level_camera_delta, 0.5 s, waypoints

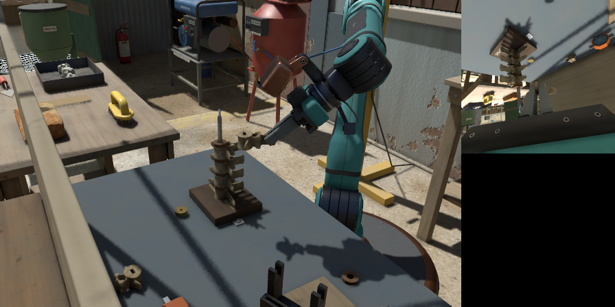R 83 353 759, -73 68 3, -4 0 -100, 6. Camera 579, 0 46 89, 100 0 0

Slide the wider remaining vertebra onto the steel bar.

R458420579499451500494
